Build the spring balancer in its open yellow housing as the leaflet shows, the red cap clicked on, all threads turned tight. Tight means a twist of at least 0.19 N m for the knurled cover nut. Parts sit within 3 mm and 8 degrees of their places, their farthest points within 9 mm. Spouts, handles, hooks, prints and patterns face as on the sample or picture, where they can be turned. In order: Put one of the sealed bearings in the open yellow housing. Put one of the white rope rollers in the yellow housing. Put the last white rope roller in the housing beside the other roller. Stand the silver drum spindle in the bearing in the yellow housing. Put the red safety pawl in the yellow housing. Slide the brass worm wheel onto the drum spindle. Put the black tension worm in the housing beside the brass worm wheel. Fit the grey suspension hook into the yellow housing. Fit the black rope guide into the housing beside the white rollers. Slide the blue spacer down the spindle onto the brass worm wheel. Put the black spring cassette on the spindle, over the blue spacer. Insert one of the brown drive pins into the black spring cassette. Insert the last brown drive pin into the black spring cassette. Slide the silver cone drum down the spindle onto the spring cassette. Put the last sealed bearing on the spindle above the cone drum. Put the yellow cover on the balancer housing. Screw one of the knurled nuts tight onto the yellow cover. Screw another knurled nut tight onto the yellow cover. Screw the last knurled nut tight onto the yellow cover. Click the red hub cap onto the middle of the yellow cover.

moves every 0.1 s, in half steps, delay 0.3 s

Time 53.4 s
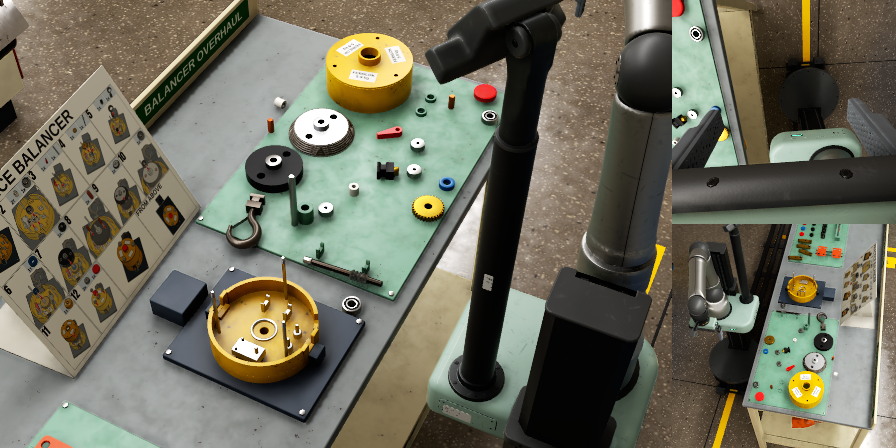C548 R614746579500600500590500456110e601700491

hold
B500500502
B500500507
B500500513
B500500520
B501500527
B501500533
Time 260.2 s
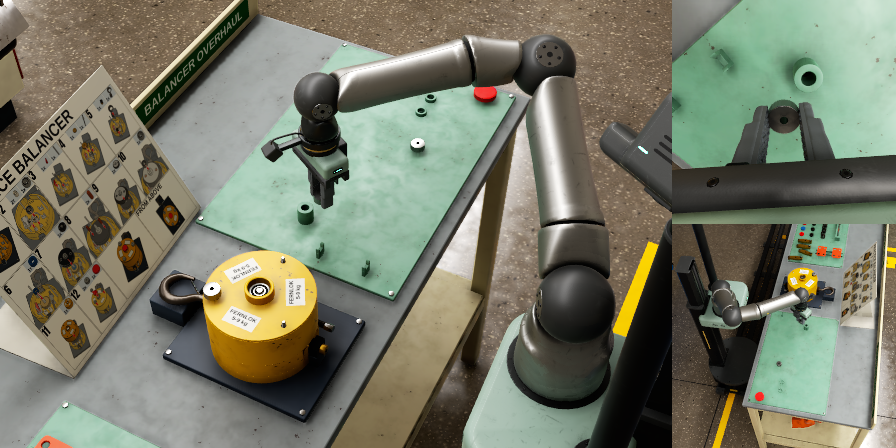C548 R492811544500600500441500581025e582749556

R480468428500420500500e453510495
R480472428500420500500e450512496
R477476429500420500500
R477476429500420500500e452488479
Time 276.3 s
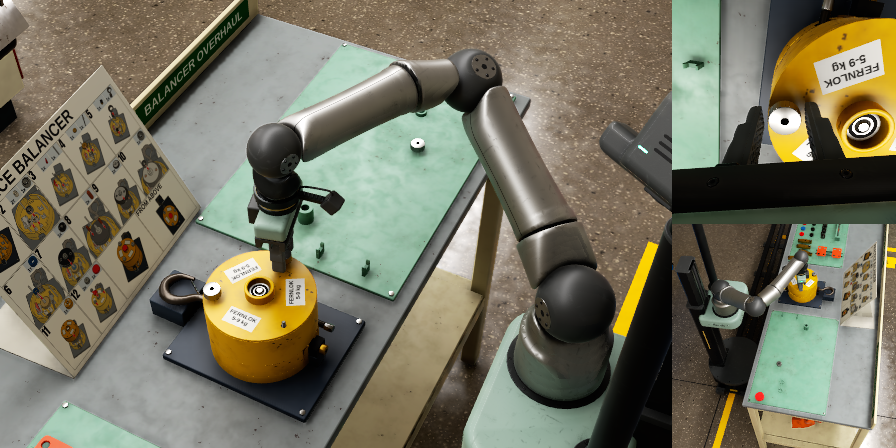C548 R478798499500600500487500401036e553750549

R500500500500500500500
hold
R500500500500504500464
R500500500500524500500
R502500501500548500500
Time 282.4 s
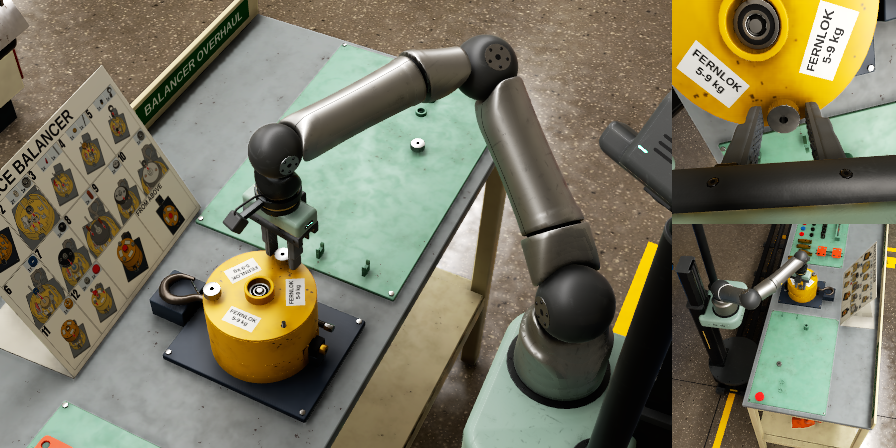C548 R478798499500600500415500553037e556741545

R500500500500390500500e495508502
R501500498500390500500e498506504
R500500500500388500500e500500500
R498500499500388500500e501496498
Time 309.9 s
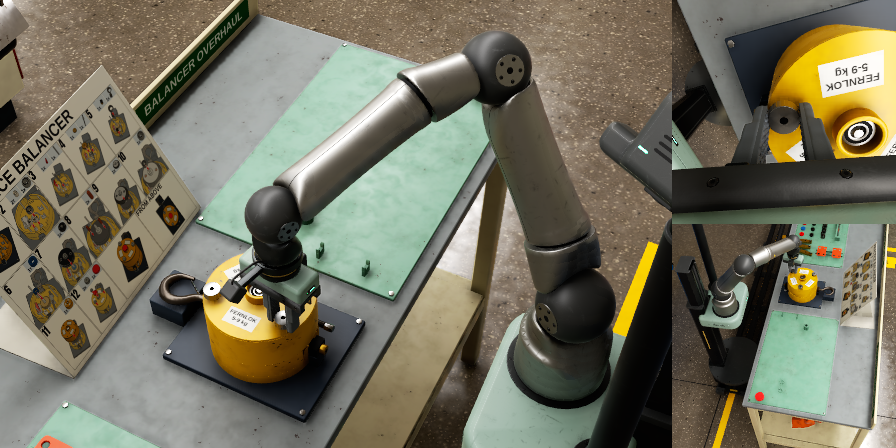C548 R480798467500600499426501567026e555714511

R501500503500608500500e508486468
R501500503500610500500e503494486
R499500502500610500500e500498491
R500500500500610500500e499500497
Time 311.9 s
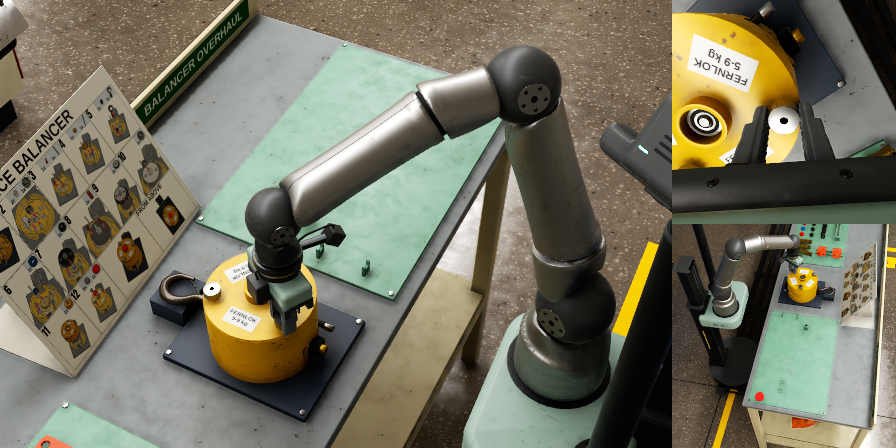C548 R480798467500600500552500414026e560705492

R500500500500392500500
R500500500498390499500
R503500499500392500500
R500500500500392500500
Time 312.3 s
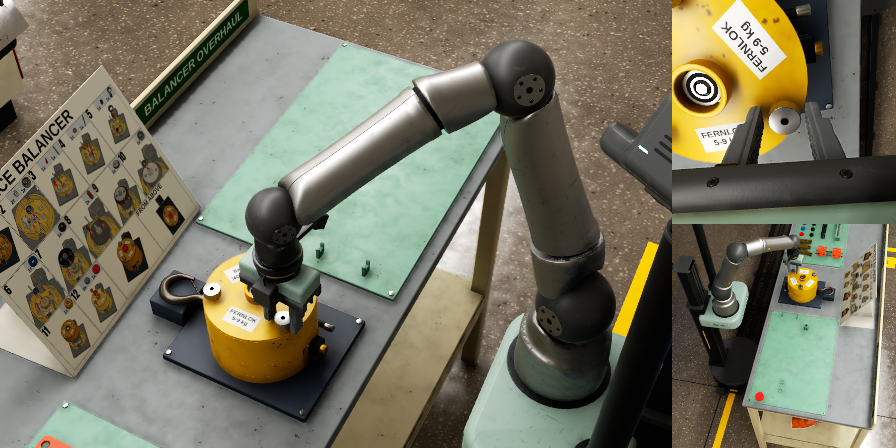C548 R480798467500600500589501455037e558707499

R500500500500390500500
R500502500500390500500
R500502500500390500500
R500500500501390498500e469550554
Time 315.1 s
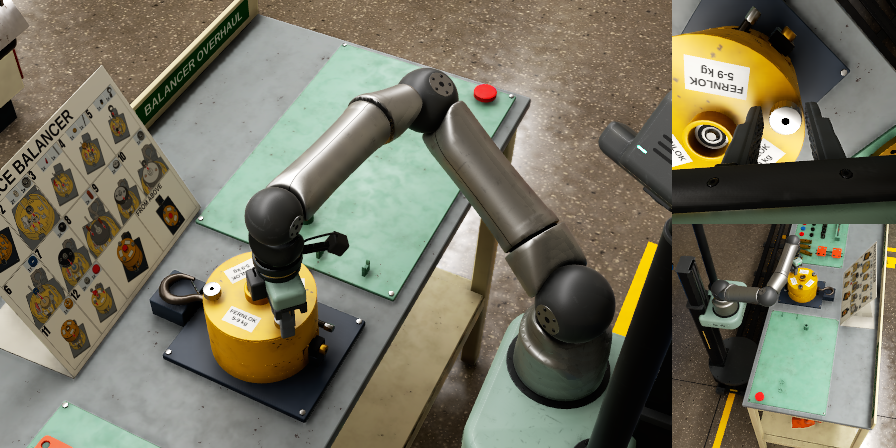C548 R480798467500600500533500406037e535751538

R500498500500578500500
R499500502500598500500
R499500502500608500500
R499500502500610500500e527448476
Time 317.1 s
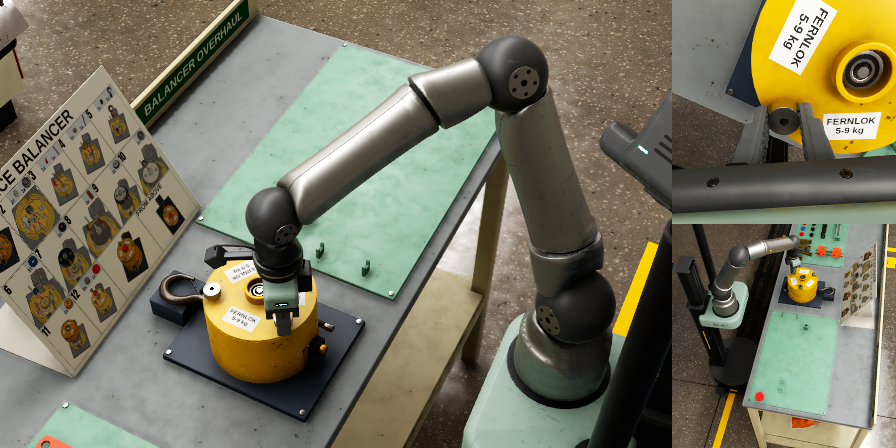C548 R480798467500600500501500600026e558708501

R502500501498610499500e499502502
R502500501500610500500e498502504
R500500500500610500500e499500502
R500500500498610499500e500500500
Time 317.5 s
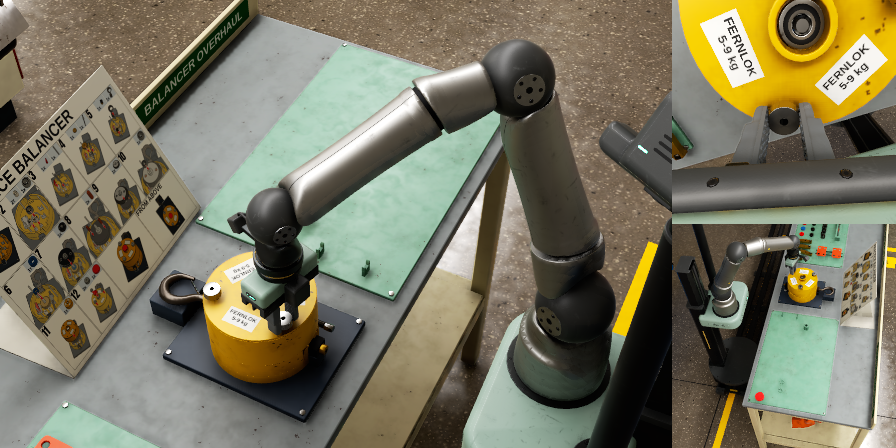C548 R480798467499600500575500567026e559707497

R500500500500610500500e501498498
R500500500500608500500
R500500500500608500500
R499500502500602500500
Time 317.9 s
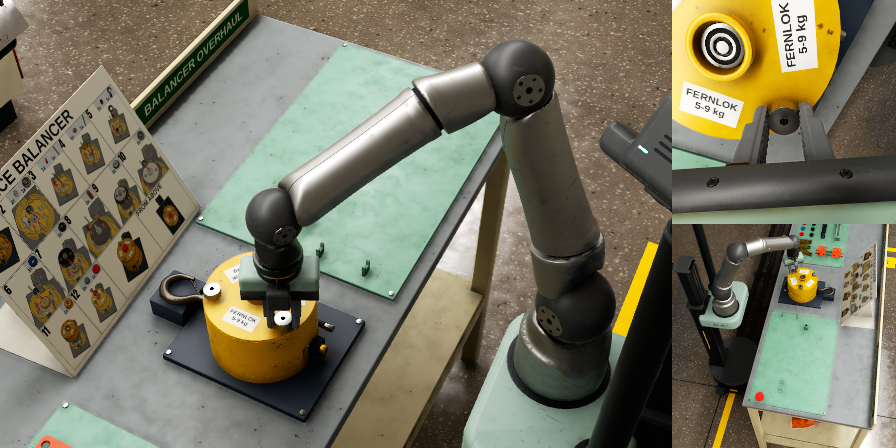C548 R480798467500600500599500489026e559707497

R499500502500564500500
hold
R499500502500504500500
hold
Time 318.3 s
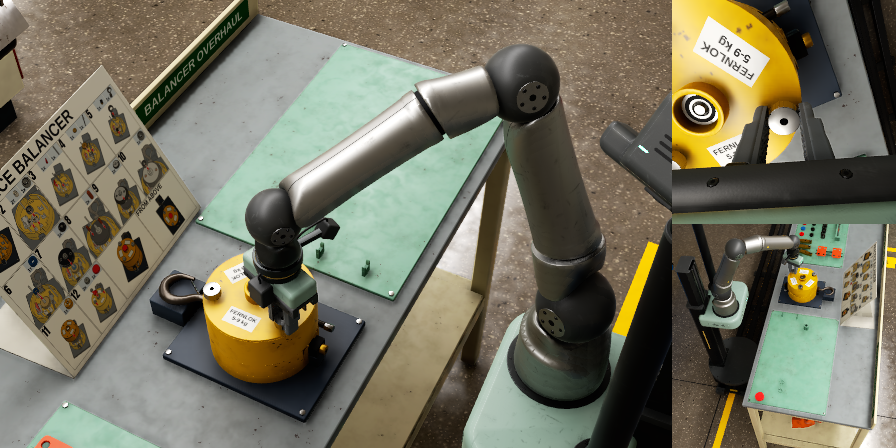C548 R480798467500600500560500420026e559705492

hold
R499500502500476500511
R499500502500448500500
R500500500500420500500e497506521
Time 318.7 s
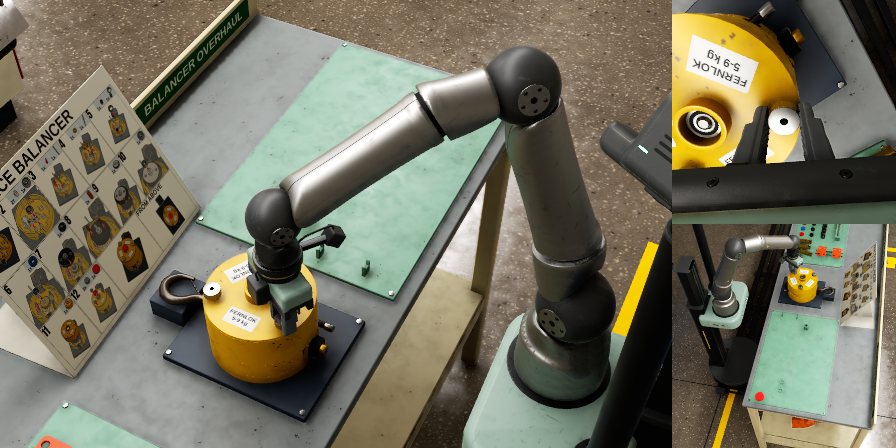C548 R480798467500600500552500414026e560705492

R501500498500400500500
R501500498500392500500
R499500502500392500500
R500500500500390500500
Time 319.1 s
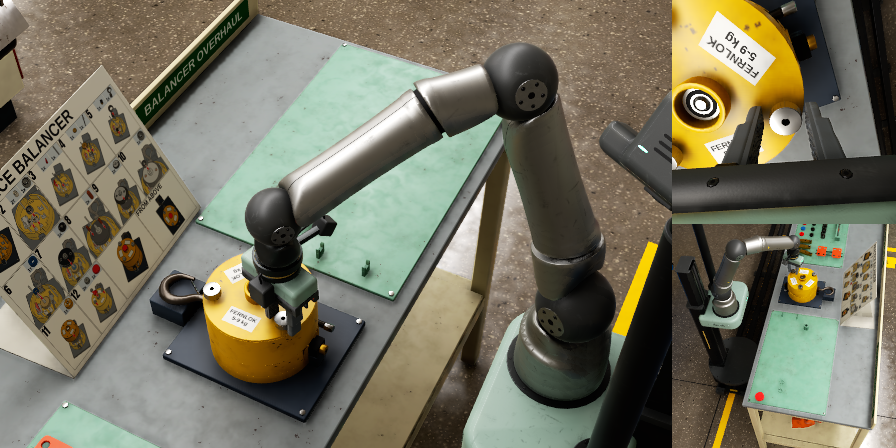C548 R480798467500600500579500438037e559706495

R500500500500390500500
R500500500498392499500
R500500500501392498500
R500500500500390500500
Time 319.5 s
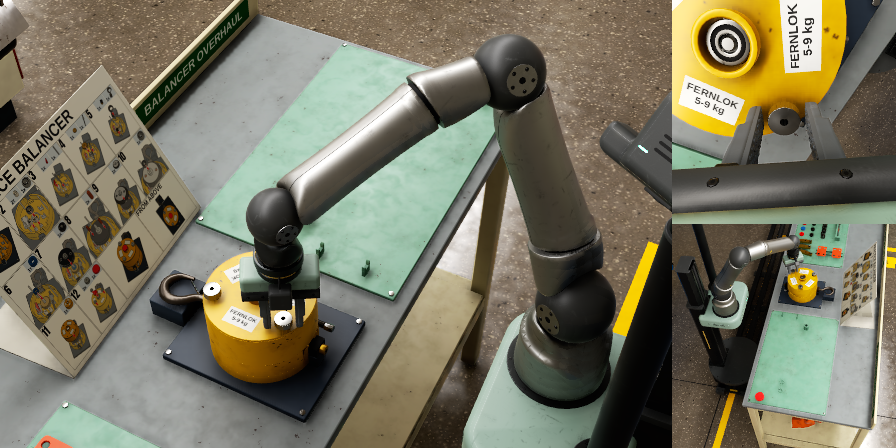C548 R480798467499600500599501516037e557710505

R501500498500390500500
R502500501500390500500
R500502500500390500500e469554549
R500502500500392500500
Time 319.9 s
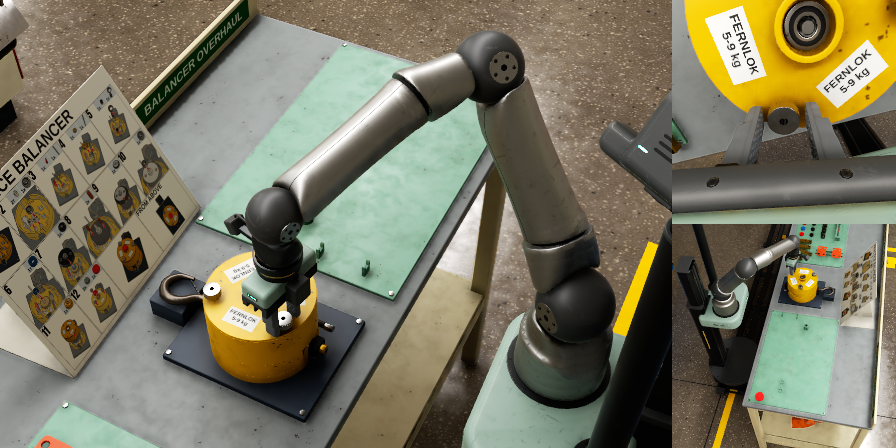C548 R480798467500600500554500584037e552718517

R500500500501392498500e468554537
R501500498501390498500
R499502502500390500500e469556531
R500500500500390500500
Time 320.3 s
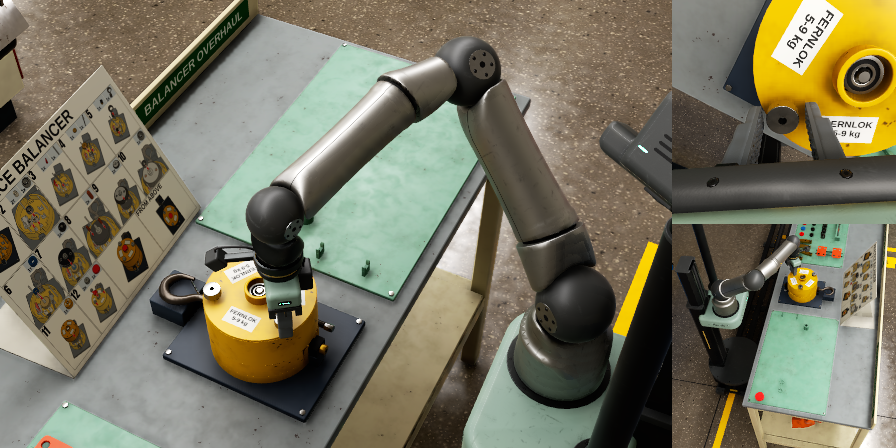C548 R480798467500600499474501596037e546729528

R500500500500392500500e471554520
R498500499500392500500
R500500500500390500500e483532511
R501500498500390500500e494510503
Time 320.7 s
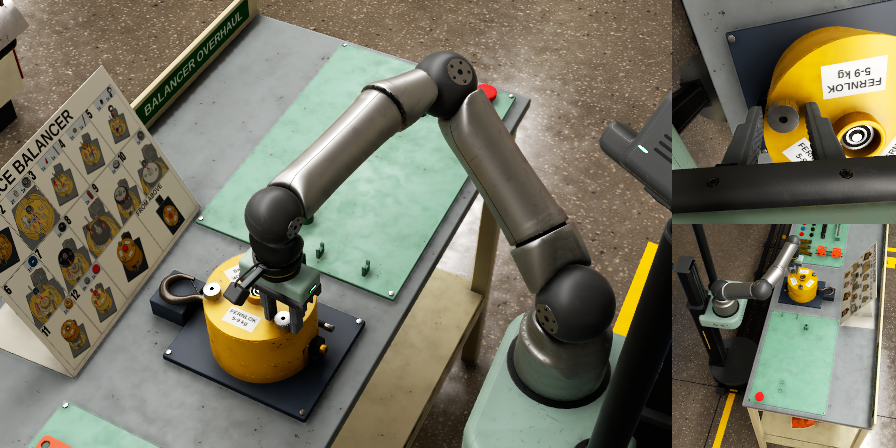C548 R480798467501600500411501545037e540741535

R500500500500390500500e500500500
R499502502500390500500e502498501
R500500500500390500500e498506504
R500500500500390500500e499502502
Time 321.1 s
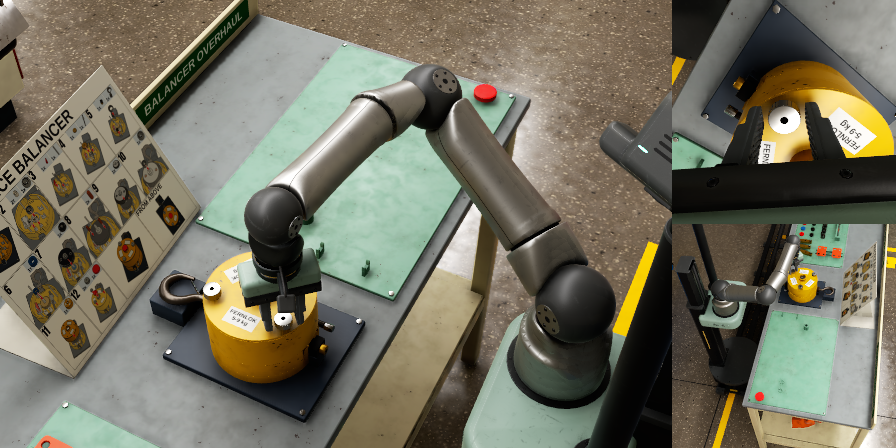C548 R480798467500600500407500464037e536748537

R500500500500390500500e505492498
R500500500500390500500e502500501
R500500500500398500500e495514504
R500500500500438500500
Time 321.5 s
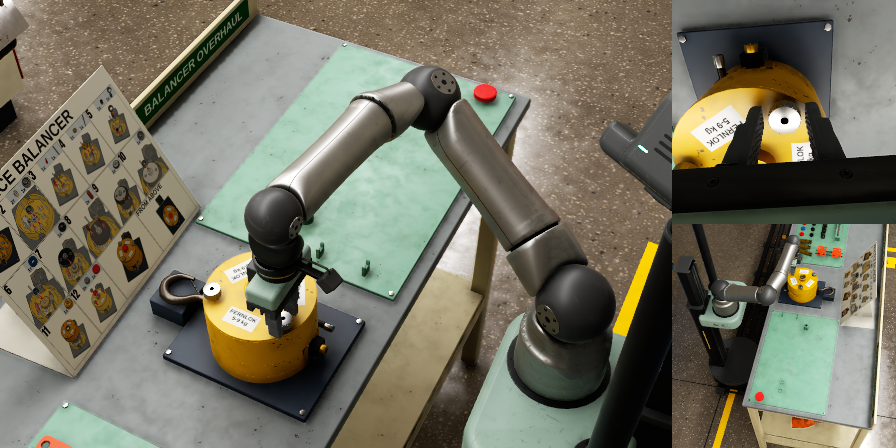C548 R480798467500600500465500406037e535749538

R500500500500478500500
hold
R500500500
R500500500500506500464
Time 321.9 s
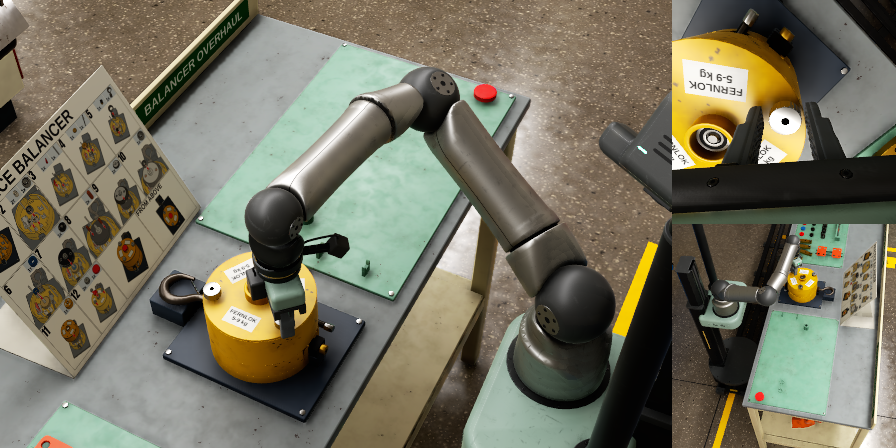C548 R480798467500600501532501405037e535750538

R500500500500524500500
R499500502500548500500
R499500502500576500500
R499500502500600500500
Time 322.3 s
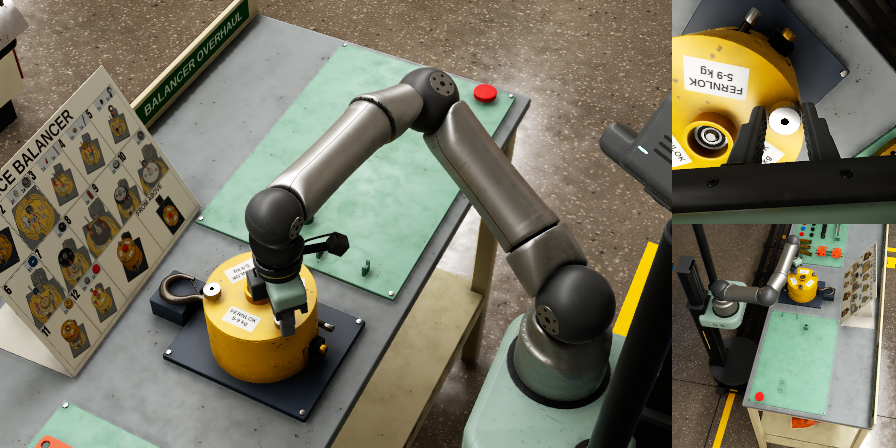C548 R480798467500600500532500405026e535750538

R499500502500608500500
R499500502500610500500e527448476
R499500502502610501500
R499500502502610501500
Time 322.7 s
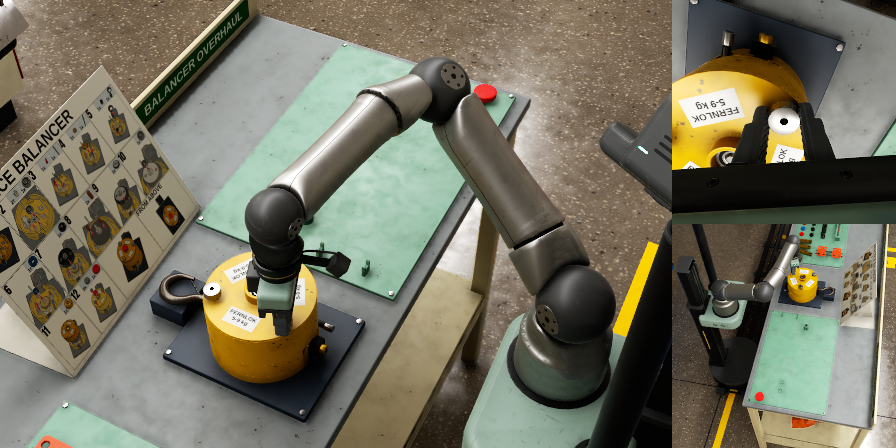C548 R480798467500600500480500402026e539742535

R501500503502610501500
R501500503500610500500e528450461
R501500503500610500500
R501500503501610498500
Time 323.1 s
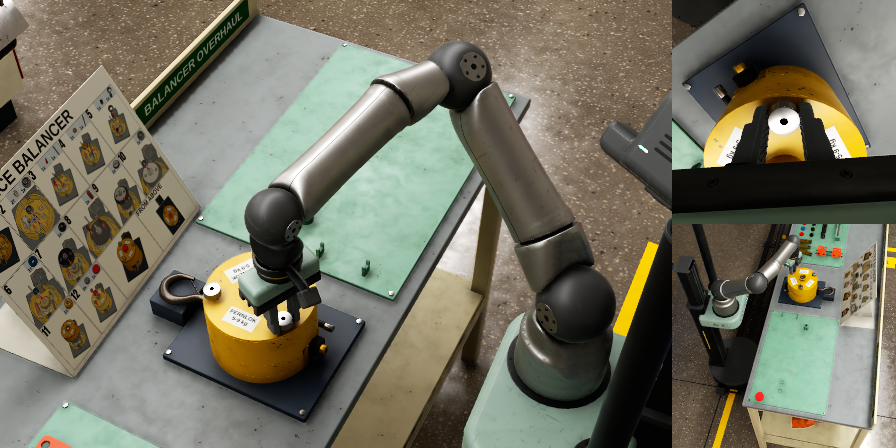C548 R480798467500600500414500449026e545730529

R501500503501610498500
R501500503501608498500
R501500503501608498500
R501500503501610498500
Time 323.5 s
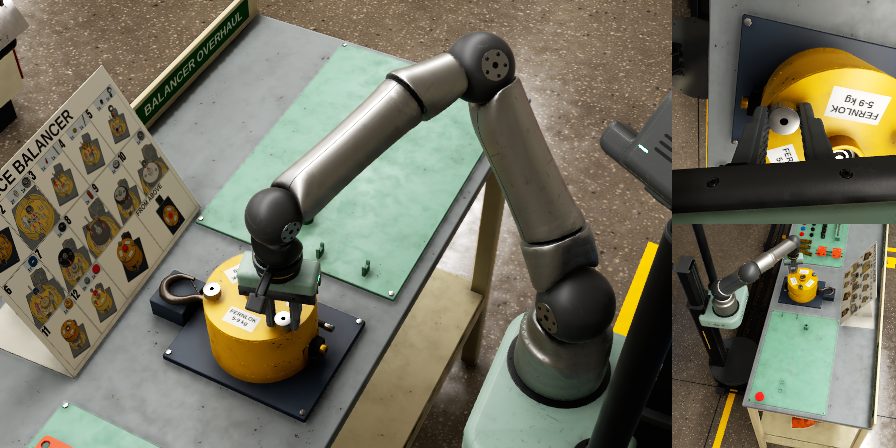C548 R480798467500600499404500529026e551719519

R502500501501610498500
R502500501501610498500
R502500501501608498500
R502500501500608500500e508490473
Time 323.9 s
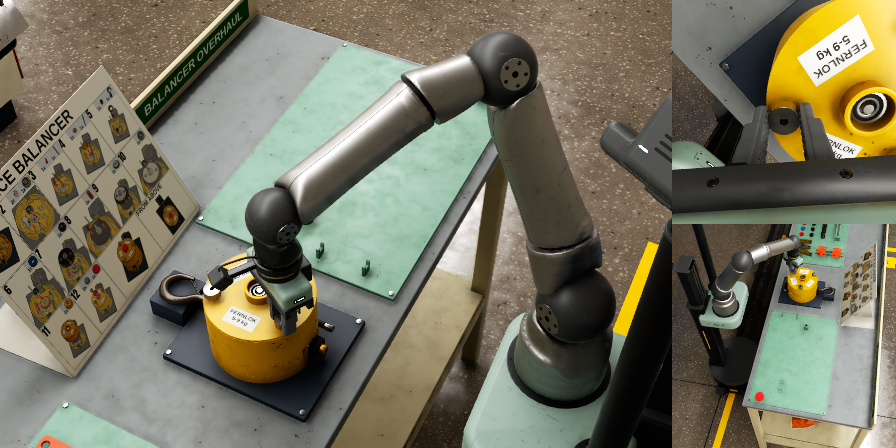C548 R480798467500600500456500590026e556711507

R502500501500608500500e504498493
R502500501500608500500e499502502
R502500501498610499500e499500502
R502500501498608499500e500498496
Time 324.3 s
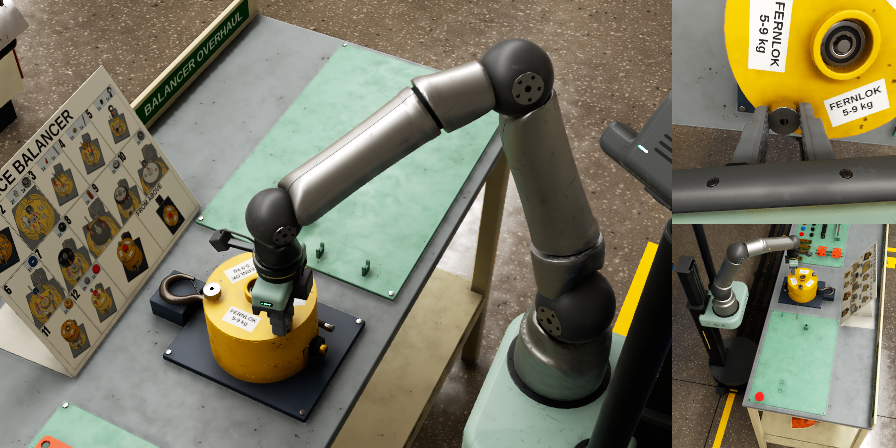C548 R480798467500600500537500593026e559707498

R500500500500608500500e501500498
R500500500500608500500e500502500
R500500500500608500500e500500500
R500500500500608500500
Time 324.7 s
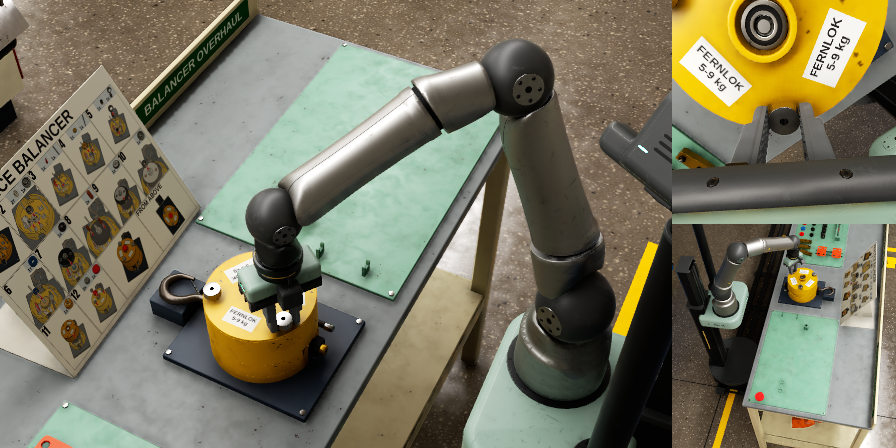C548 R480798467500600500593500536026e559707497

R500500500500608500500
R500500500500602500500
R499500502500564500500
hold
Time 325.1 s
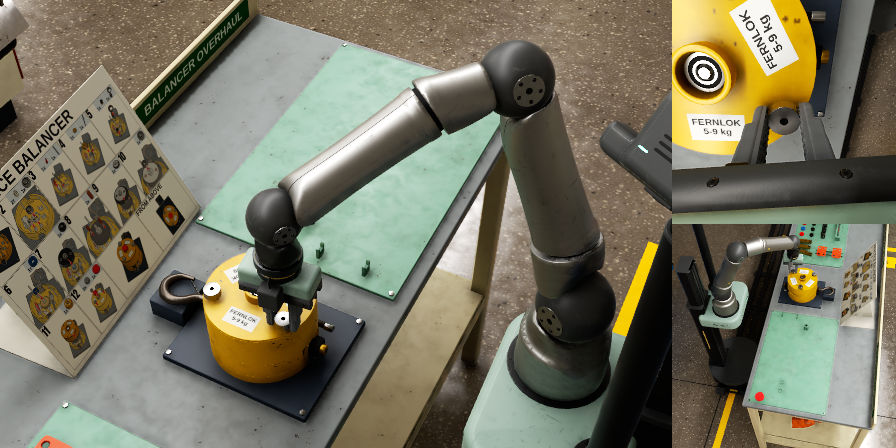C548 R480798467500600500590500456026e559706496

hold
R499500502500500500500
hold
R499500502500496500510
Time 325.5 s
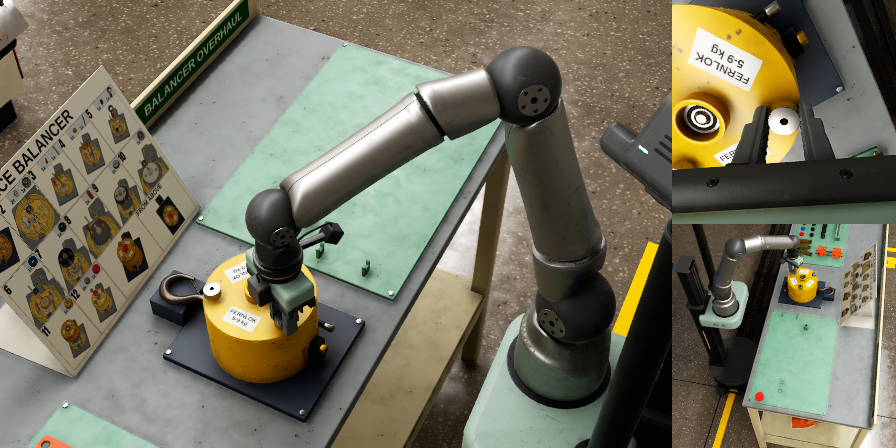C548 R480798467500600500558500419026e560705492

R499500502500476500500
R500500500500450500500
R500500500500424500500
R500500500500404500500
R500500500500394500500e491514538
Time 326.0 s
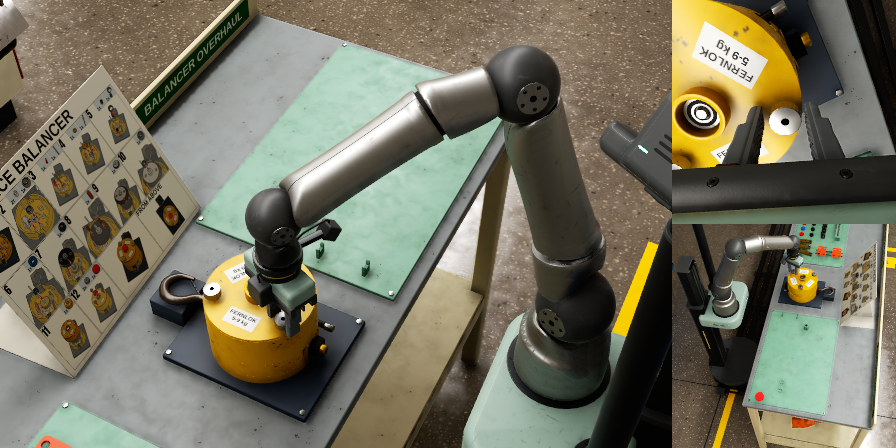C548 R480798467500600500567500426036e560705493

R500500500500392500500
R500500500500392500500
R500500500500392500500
R500500500500392500500
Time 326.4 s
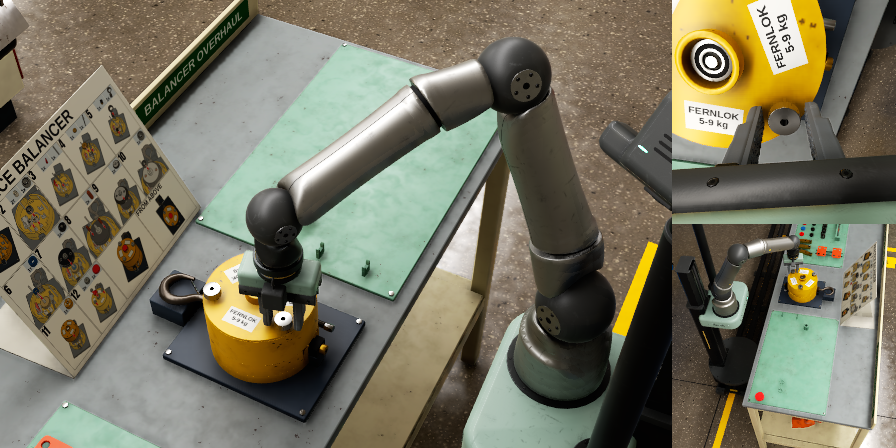C548 R480798467499600500600501490036e558708500

R500502500500394500500
R500502500501394498500
R500500500501392498500
R500500500500392500500e471550553
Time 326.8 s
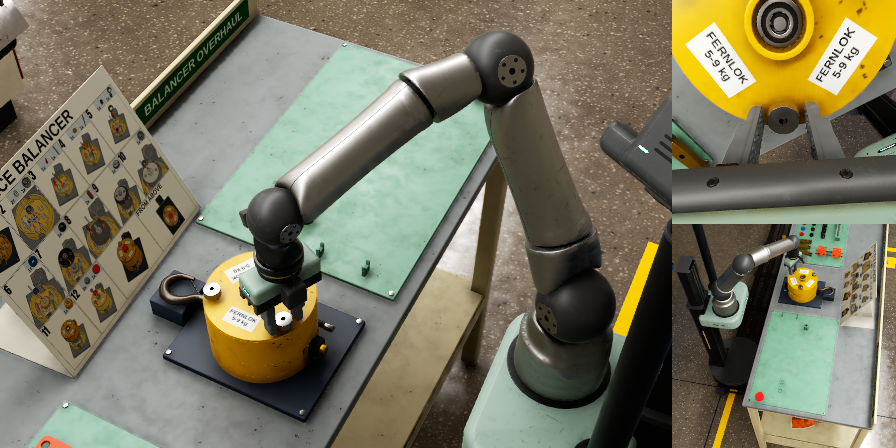C548 R480798467499600500575501566036e555714511

R500500500500394500500
R500500500500394500500
R501500498500394500500e470554538
R500502500501394498500
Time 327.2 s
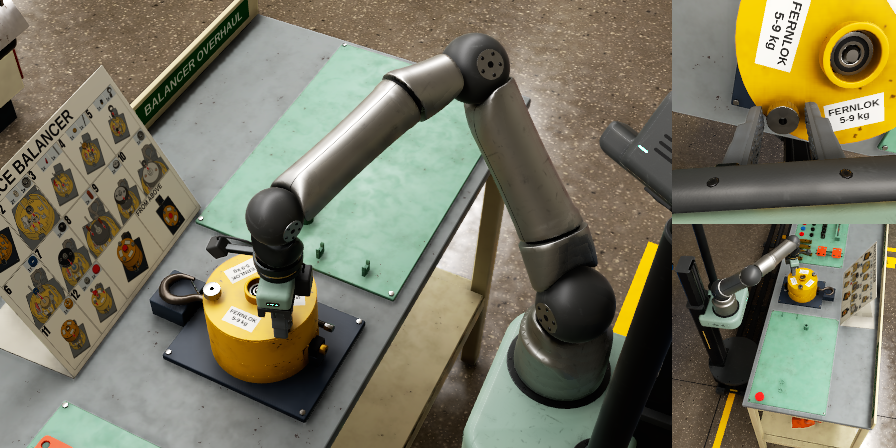C548 R480798467500600500502500600036e549723523

R499502502501394498500e468556530
R500500500500392500500
R500500500500400500500
R501500498500438500500e483530511
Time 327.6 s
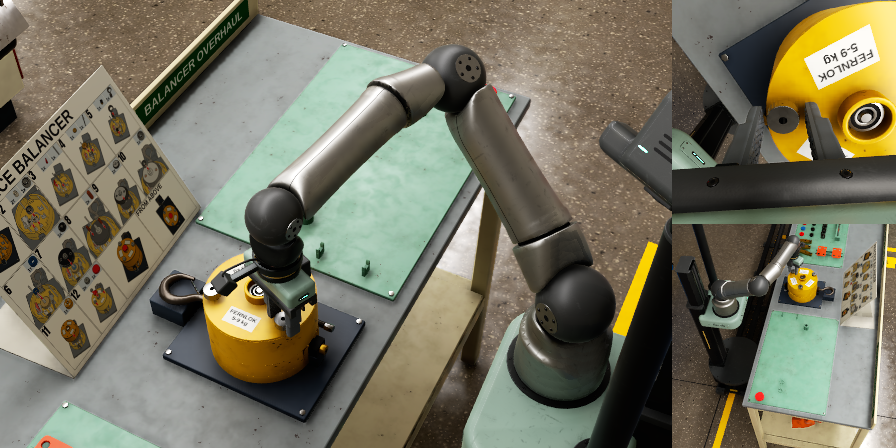C548 R480798467500600500429500570036e543735532

hold
hold
hold
R500500500500524500464
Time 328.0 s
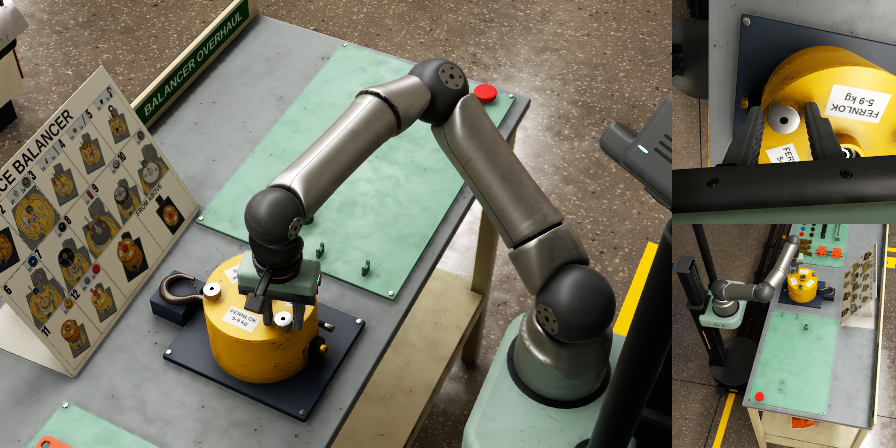C548 R480798467500600500402500519036e538744536

R500500500500550500500
R500500500500570500500e517468486
R500500500500586500500
R500500500500594500500e524456477
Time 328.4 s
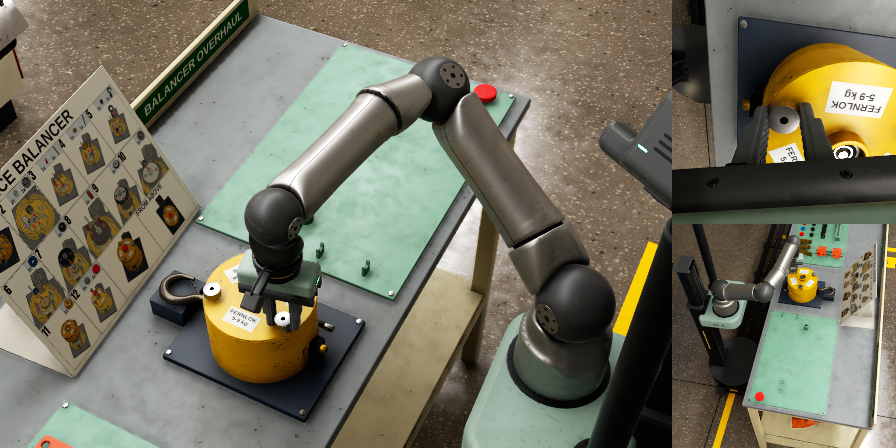C548 R480798467500600500405500532026e538744536

R500500500500588500500
R500500500500554500500
R500500500500518500500
hold
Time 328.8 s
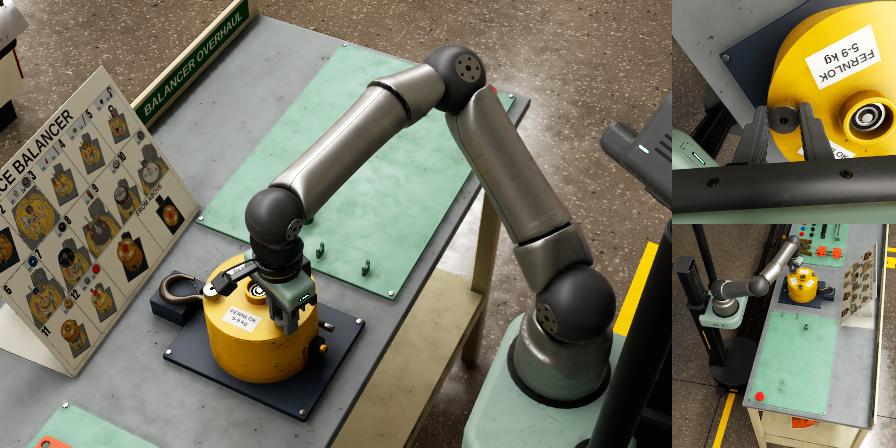C548 R480798467500600500443501582025e543735532

hold
R499500502500524500500
R499500502500548500500e510480485
R500500500500558500500
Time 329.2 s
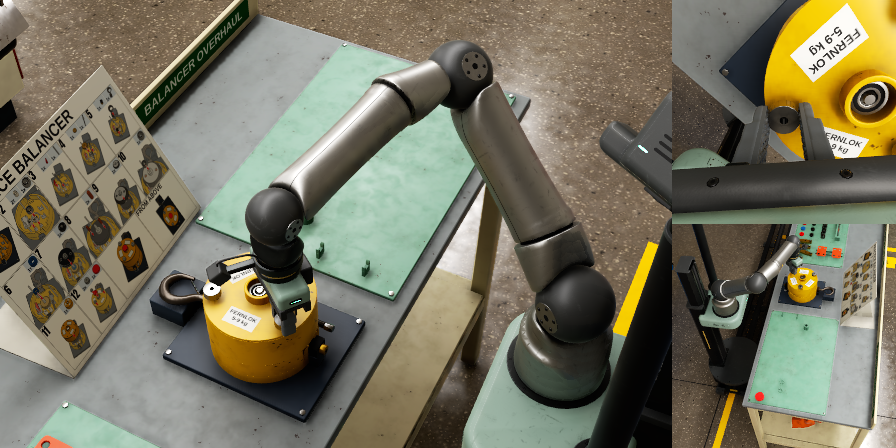C548 R480798467500600500457500590025e545731530

R499500502500562500500
R499500502500564500500
R499500502500564500500e514474474
R499500502500564500500
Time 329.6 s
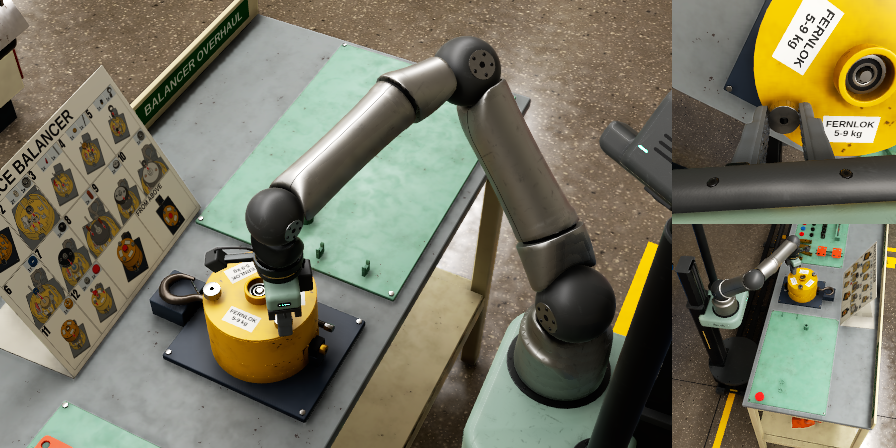C548 R480798467500600499491501600025e547728527

R499500502500564500500
R499500502500562500500
R499500502500562500500
R499500502500564500500
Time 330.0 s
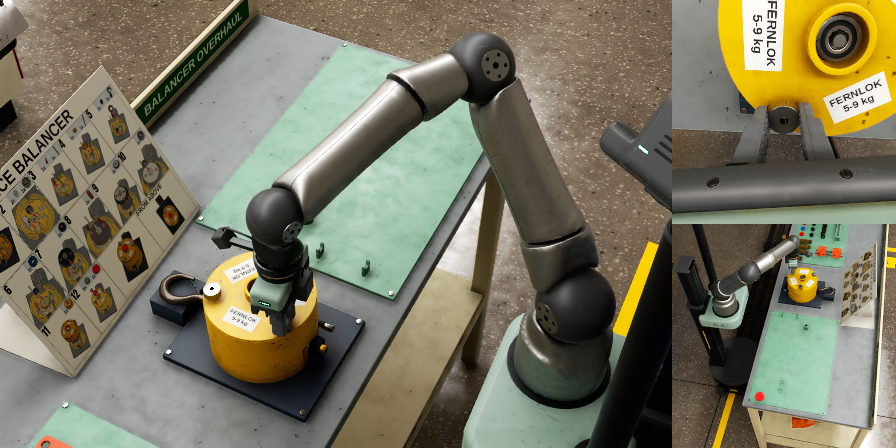C548 R480798467500600499539501592025e551721521

R499500502500566500500e512478470
R499500502500566500500
R500500500500490500500
hold
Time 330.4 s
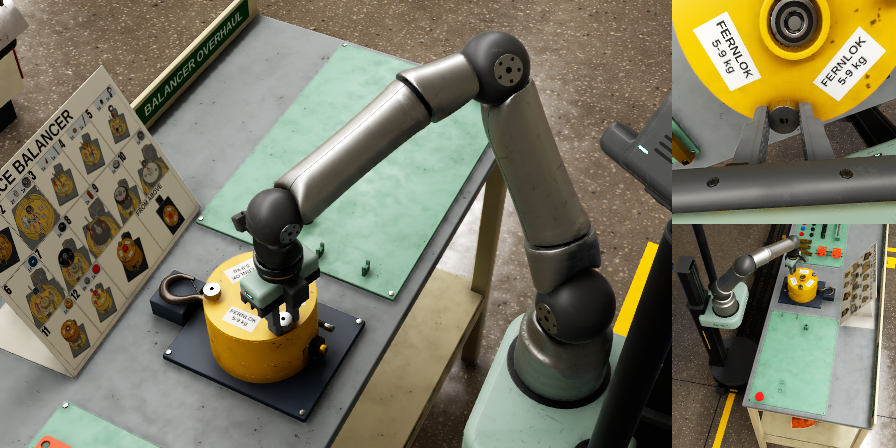C548 R480798467500600500577500564025e554715513

R500500500500482500500
hold
hold
R500500500500518500500
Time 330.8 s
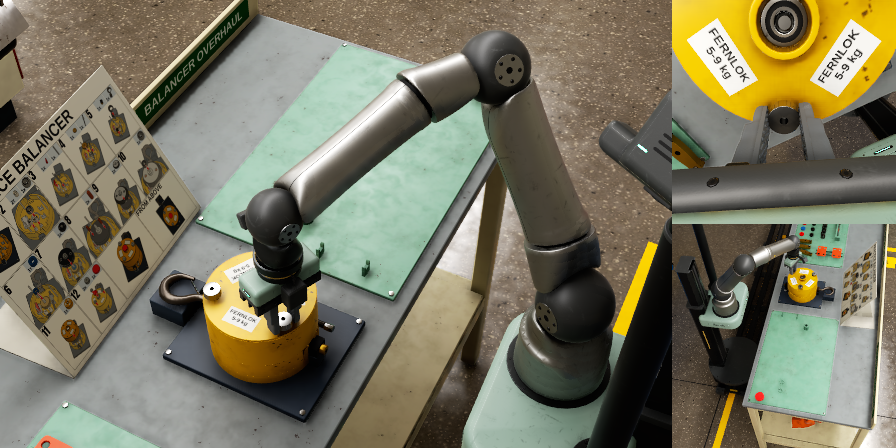C548 R480798467500600499579500562025e554714512

R500500500500542500500
R500500500500558500500
R500500500500556500500
R499500502500536500500
